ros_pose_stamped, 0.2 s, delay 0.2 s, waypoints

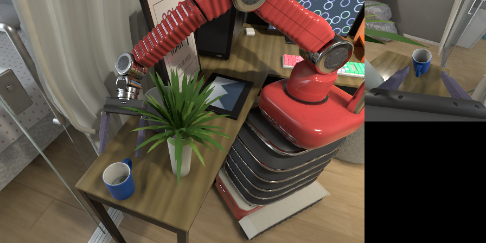R 792 -9 847, 43 64 -64, 83 -56 0, 108. Camera 776 452 1383, -28 -65 -70, -91 41 -2
pose: {position: {x: 0.7923, y: -0.0095, z: 0.8474}, orientation: {x: -0.800, y: -0.427, z: -0.372, w: 0.199}}
gripper: {position: 0.1080}

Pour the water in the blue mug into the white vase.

pose: {position: {x: 0.8022, y: 0.0097, z: 0.8260}, orientation: {x: -0.770, y: -0.453, z: -0.386, w: 0.228}}
